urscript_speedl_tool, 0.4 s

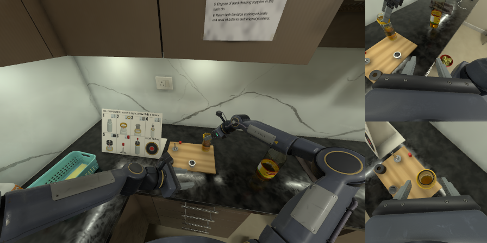R 172 516 557, -44 79 43, 70 0 71, 79. L 18 469 257, 75 58 32, 40 -2 -91, 52. Base. Camera 679, 0 59 80, 100 0 0

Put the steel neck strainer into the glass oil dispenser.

speedl(in_tool([-0.057, -0.100, -0.072, -0.01, 0.13, 0.00]), a=5) # right
rq_move(106) # right
speedl(in_tool([0.000, 0.000, 0.000, 0.00, 0.00, 0.00]), a=5) # left
rq_move(134) # left
set_base([0.000, 0.000, 0.000])
